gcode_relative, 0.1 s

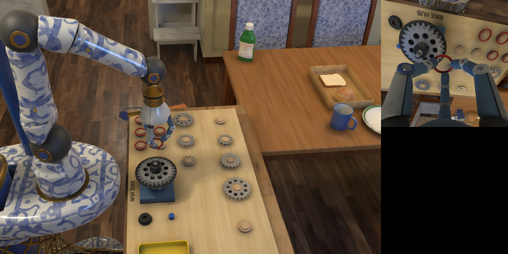R 357 48 180, 1 1 -100, 36 93 1, 27, tips 0 -23 146, 18 12 145, -16 11 145. Base. Camera 353 -826 995, 9 75 -66, 99 -11 1

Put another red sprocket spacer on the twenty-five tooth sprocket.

G91 G1 X-1.6 Y-14.6 Z-5.2 A0.0 B0.0 C0.0 S12.1
